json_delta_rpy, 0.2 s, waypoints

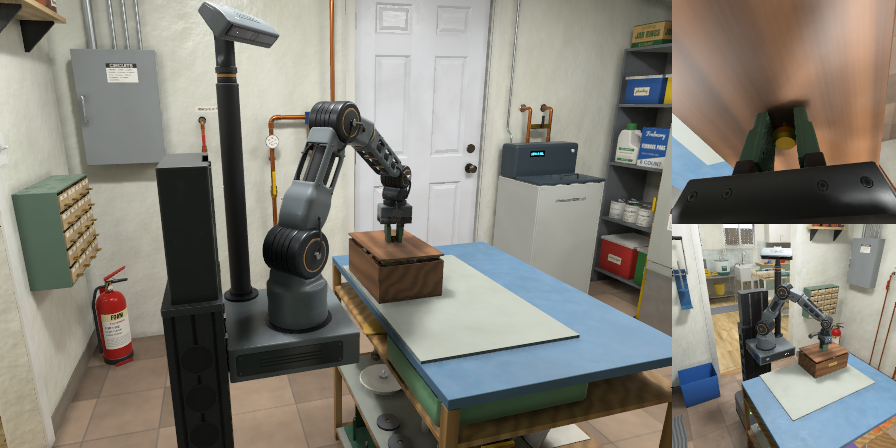R 408 269 155, -2 -1 -100, -99 15 2, 23. Base. Camera -107 -965 561, 25 93 -26, 96 -26 -1

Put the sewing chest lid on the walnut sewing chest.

{"arm": {"position": {"x": 0.0, "y": 0.2, "z": -0.3}, "rotation": {"roll": -0.7, "pitch": 0.3, "yaw": -0.2}, "grip": 0.00}}
